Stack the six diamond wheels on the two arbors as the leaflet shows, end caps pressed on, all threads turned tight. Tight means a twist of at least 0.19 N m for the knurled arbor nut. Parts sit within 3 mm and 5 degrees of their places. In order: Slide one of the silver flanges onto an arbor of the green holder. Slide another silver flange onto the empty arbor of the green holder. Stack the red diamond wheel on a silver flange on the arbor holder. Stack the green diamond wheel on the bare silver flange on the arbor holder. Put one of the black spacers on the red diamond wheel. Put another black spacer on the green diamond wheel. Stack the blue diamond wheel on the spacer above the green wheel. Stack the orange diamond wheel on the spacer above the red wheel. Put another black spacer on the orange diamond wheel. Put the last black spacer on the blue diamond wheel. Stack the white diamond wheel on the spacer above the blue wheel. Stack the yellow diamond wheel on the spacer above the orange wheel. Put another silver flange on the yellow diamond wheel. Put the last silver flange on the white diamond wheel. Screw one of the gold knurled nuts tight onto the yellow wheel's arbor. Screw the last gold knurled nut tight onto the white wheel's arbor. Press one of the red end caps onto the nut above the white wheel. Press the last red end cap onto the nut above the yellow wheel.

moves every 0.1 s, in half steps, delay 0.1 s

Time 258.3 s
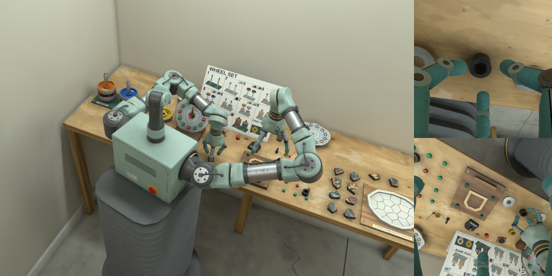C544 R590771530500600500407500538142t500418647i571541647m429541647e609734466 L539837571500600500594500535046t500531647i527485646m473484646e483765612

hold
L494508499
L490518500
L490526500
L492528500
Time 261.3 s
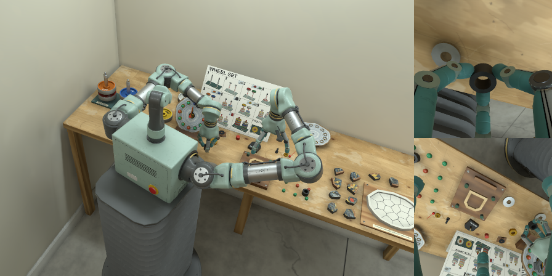C544 R590771530500600500407500538142t500418647i571541647m429541647e609733466 L530828577500600500586500551026t500521646i518490646m482489646e473759617

L400440570500450500500
L398444570500450502500
L398446570500450502500
L398446570500452502500
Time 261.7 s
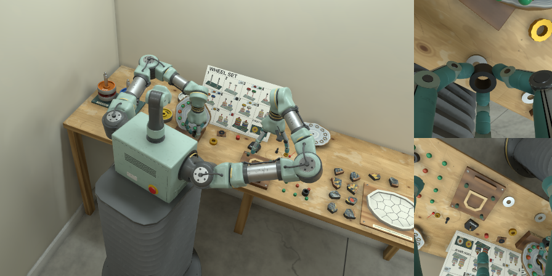C544 R590771530500600500407500538142t500418647i571541647m429541647e609734466 L514817589501600500569499572026t500521646i518490646m482489646e453754623

L398446570500452500500
L398446570500452500500m511508494
L398446570500450500500
L398448570500450500500
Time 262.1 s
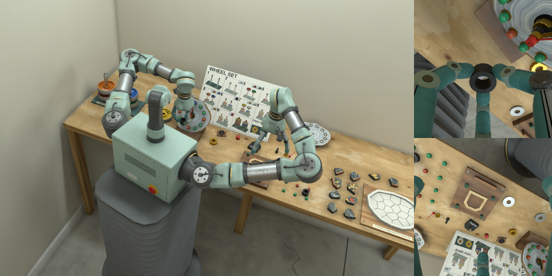C544 R590771530500600500407500538142t500418647i571541647m429541647e609734466 L498809600500600500547499588026t500521646i518490646m482490646e432749625

L398448570500450500500
L398448570500450502500
L398448570500452502500
L398452570500452502500
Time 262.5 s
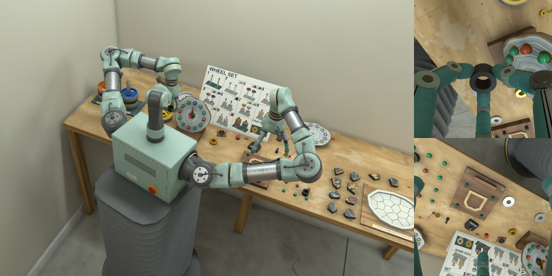C544 R590771530500600500407500538142t500418647i571541647m429541647e609734466 L482801612500600500520500598026t500521646i518490646m481490646e412747622

L398456570500452500500
L396462570500450500500
L396466572500450500500
L394472573500450502500
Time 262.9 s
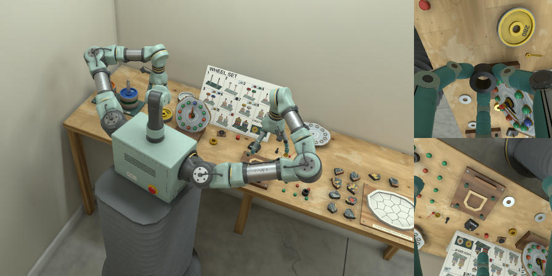C544 R590771530500600500407500538142t500418647i571541647m429541647e609734466 L465794624500600500493500600026t500521646i518490646m481490646e396746616

L394476573500452502500
L393482573500452502500
L393488573500452500500
L393492573500450500500
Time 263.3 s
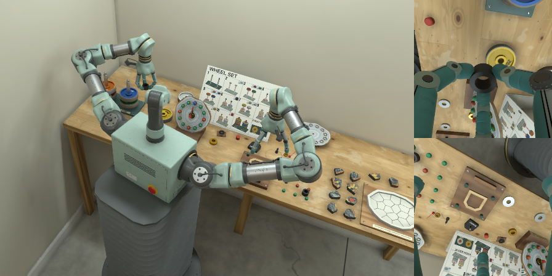C544 R589771530500600500407500538142t500418647i571541647m429541647e609734466 L448790636500600500466500594026t500521646i518490646m481490646e385747610

L393496573502450502500
L391496576502450502500
L391498576500450502500
L391498576500452502500i488507493m512506494
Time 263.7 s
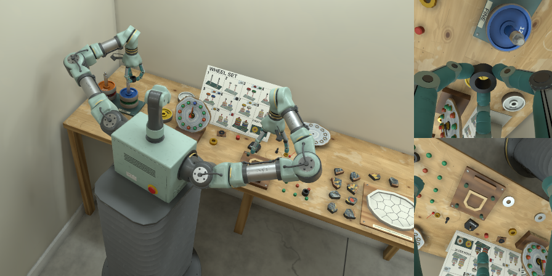C544 R589771530500600500407500538142t500418647i571541647m429541647e609734466 L431789649500600500441500581026t500521646i518490646m481490646e378749606

L393498573500452502500
L393498573502452502500
L394500573502452500500
L402502567502454502500
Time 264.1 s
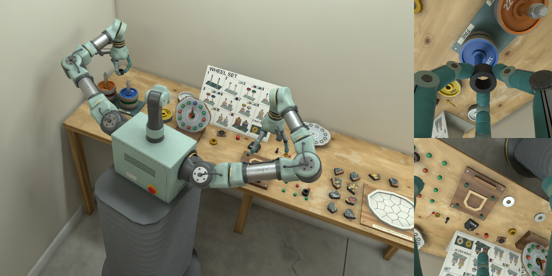C544 R589771530500600500407500538142t500418647i571541647m429541647e609734466 L413789662500600499421500561026t500521646i518490645m482490646e376750605

L412506559500458502500
L432506545500468502500
L452508532500476502500
L471508518
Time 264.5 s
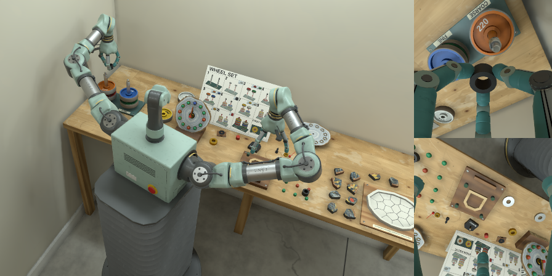C544 R589771530500600500407500538142t500418647i571541647m429541647e609734466 L398790672500600499409500541026t500521646i518490645m482490646e379749607

L487506507502492502500
hold
hold
hold
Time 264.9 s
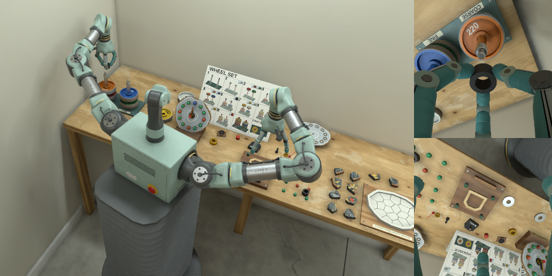C544 R589771530500600500407500538142t500418647i571541647m429541647e609734466 L395792675500600500406500535026t500521646i518490645m482490646e380750608

L500496498
hold
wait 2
Li488506494m511508494
L501496496
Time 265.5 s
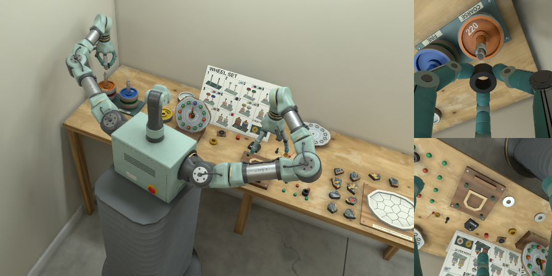C544 R589771530500600500407500538142t500418647i571541647m429541647e609734466 L394792675499600500406499535026t500521646i518490645m482490646e380750608

L503496493
L505496493
hold
hold
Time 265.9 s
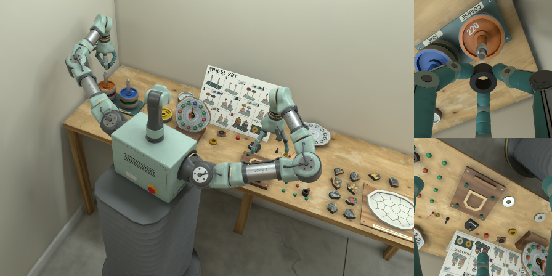C544 R589771530500600500407500538142t500418647i571541647m429541647e609734466 L395792675499600500406499535026t500521646i518490645m481490646e379750608

hold
L491508487
L484520481
L481530479
L485534485
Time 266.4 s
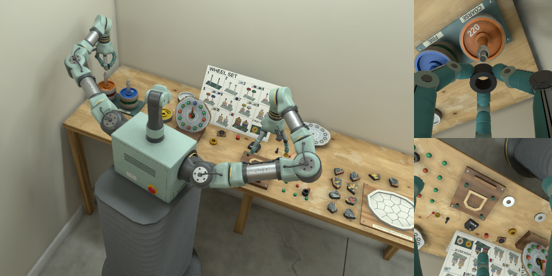C544 R589771530500600500407500538142t500418647i571541647m429541647e609734466 L394794673499600500406499535026t500521646i518490645m481490646e378751607

L492534489
L497534495500500498500
L501528496
L501522496
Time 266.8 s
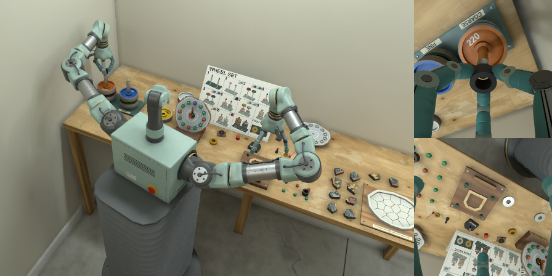C544 R589771530500600500407500538142t500418647i571541647m429541647e609734466 L392800672500600500406500535026t500521646i518490645m481490646e375755605

hold
hold
hold
hold
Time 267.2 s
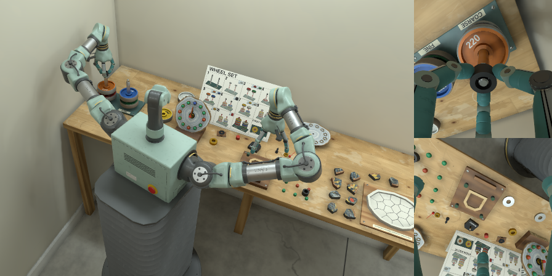C544 R589771530500600500407500538142t500418647i571541647m429541647e609734466 L392803672500600500406500534026t500521646i518490645m481490646e374756604

L502512498
L502530498
L500548498
L499560496i489507495m512506494
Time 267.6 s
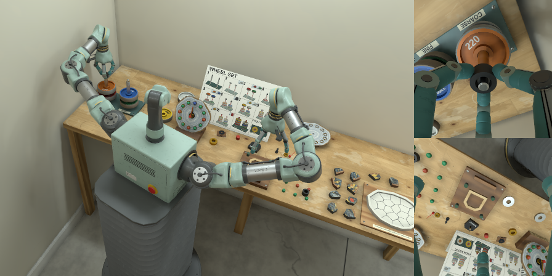C544 R589771530500600500407500538142t500418647i571541647m429541647e609734466 L392806672500600500406500535026t500521646i518490645m481490646e374757604

L499564496
L501560496
L502546498
L502532498t500493497i491505496m509506496
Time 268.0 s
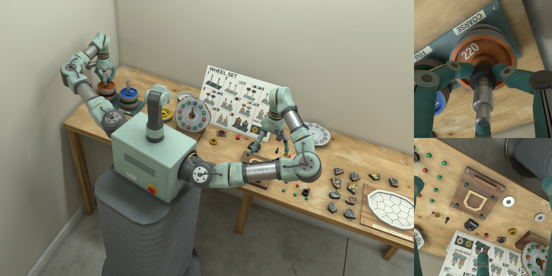C544 R589771530500600500407500538142t500418647i571541647m429541647e609734466 L392816672500600500406500535026t500521646i519491646m482490646e373761604

Lt500497499i497501499m503502499
L499506496t500501500i501500500m499500500
Lt500502500i502499500m498499500
Lt500503500i503498500m497498500
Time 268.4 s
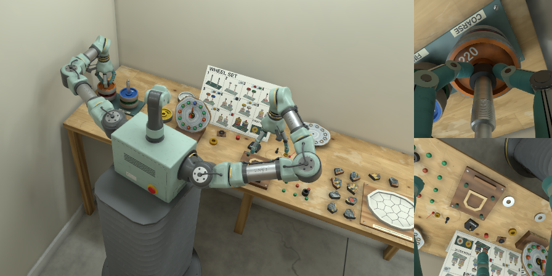C544 R589771530500600500407500538142t500418647i571541647m429541647e609734466 L392820672500600500406500535029t500522646i520490646m481489646e372762604

Lt500504500i503498500m497498500
Lm497498500
Lt500503500i502498500m497498500
Lt500502500i502498500
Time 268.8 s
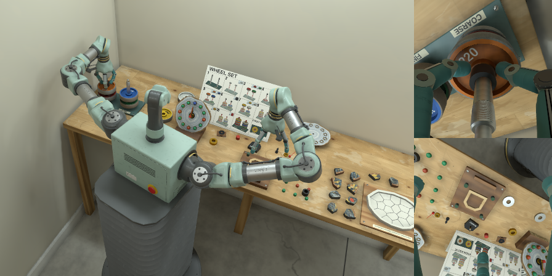C544 R589771530500600500407500538142t500418647i571541647m429541647e609734466 L392820672500600500406500535037t500527646i523488646m477487646e372762604

hold
Lt500501501m499499501
L502496498
Lt500501500
Li500499501
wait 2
R516512497t500504500i497498500m503498500 L501478496
R536528495t500512500i490494500m510494500 L501456496e507478505
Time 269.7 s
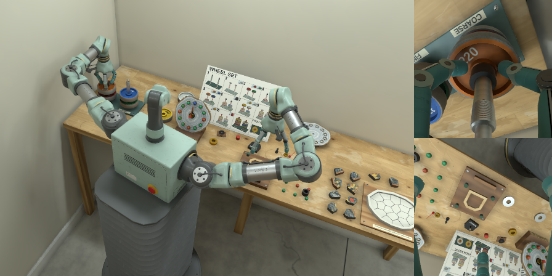C544 R589771530500600500407500538142t500418647i571541647m429541647e609734466 L392820672500600500406500535042t500529646i525485647m475485647e372762604

R564552495i490494500m510494500 L502422498
R584570493500498500500t500510500i491495500m509495500 L502398498
R601584494t500507500i491495500m509495500 L502388498
R609590494t500506500i491495500m509495500 L501392496
